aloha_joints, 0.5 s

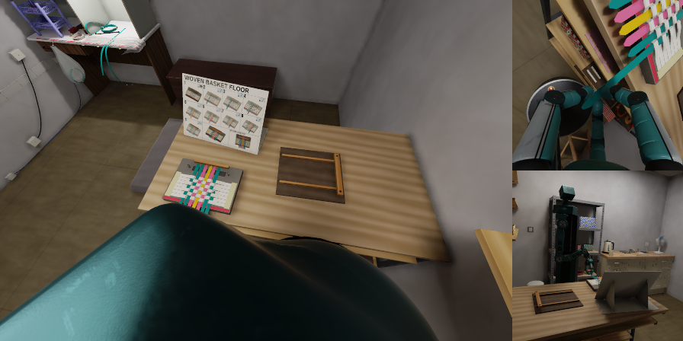R joints -117 -9 124 -4 -81 136, 15 304 42, 44 27 -86, 82 -51 26, 14, tips 0 -16 152, 12 7 151, -14 8 153. Torso joints 705. Base. Head 44 58. Camera 79 48 766, 38 37 -85, 70 -71 0
[-2.050, -0.154, 2.171, -0.073, -1.421, 2.365, 0.10, 0.000, -0.016, 0.152, 0.012, 0.007, 0.151, -0.014, 0.008, 0.153, 0.705, 0.000, 0.000, 0.000, 0.776, 1.016]

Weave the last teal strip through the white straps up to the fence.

[-1.834, -0.126, 2.142, 0.050, -1.417, 2.168, 0.07, 0.000, -0.015, 0.151, 0.012, 0.007, 0.151, -0.012, 0.007, 0.152, 0.705, 0.000, 0.000, 0.000, 0.775, 1.015]
